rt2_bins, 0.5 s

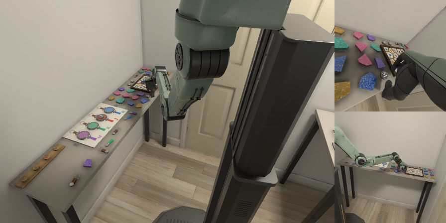R 390 -636 30, 3 -6 -100, 53 -85 7, 22, tips 22 27 128, 22 85 131, 8 52 89, -13 49 79. Base. Camera 79 523 787, 13 -79 -60, -98 -18 3

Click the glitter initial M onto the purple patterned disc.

0 132 127 124 128 128 128 206 128 128 128 128 128 128 128 128 128 128 128 128 128 128 128
